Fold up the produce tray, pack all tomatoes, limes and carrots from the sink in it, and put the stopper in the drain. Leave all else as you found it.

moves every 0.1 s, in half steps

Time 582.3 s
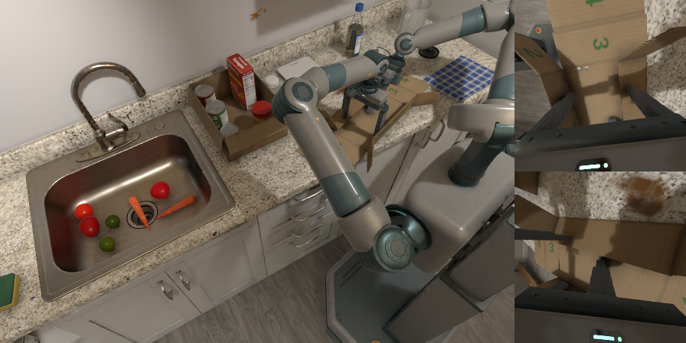C553 R590738490462586465561552560000e693651498 L577734470501600499431501572127e511651418

hold
L494490499497508494485
L488462500501516494460
L482422499507526492460
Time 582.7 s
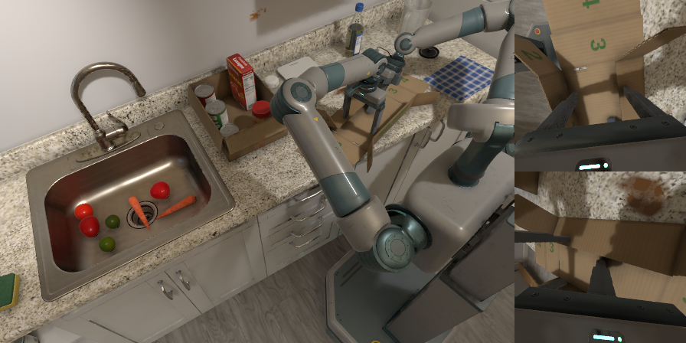C553 R590738490463586464561552560000e693651498 L575732471502600500433501574095e510651417

L480394495511534493466
L458392506513540493500
L430412518515542494483
L402448532515542494500
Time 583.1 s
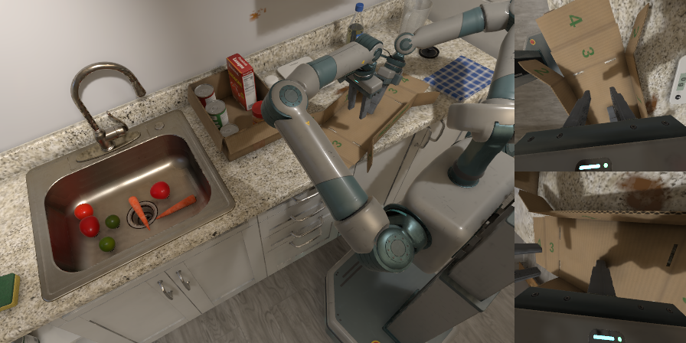C553 R590738490462586464561552560000e693651498 L570716471506600506449498586044e503647411

L382476541516542493483e420534455
L370496546515542494500
L368504547516542495483
L368506547516542495500
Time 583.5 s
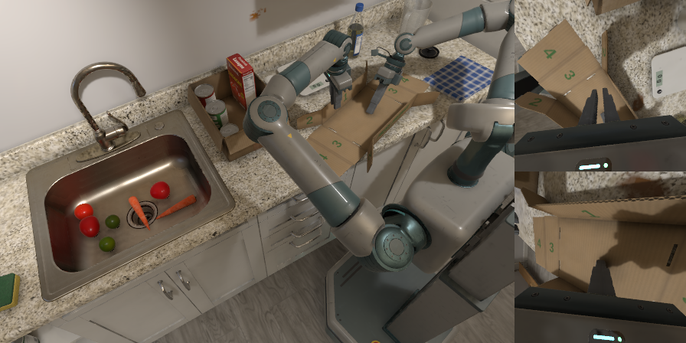C553 R590738490463586464561552560000e693651498 L551713478512599512470492595010e491654404

L370510546516542495490
L383532540515542497500
L404556531513544501500
L436580507511544504500
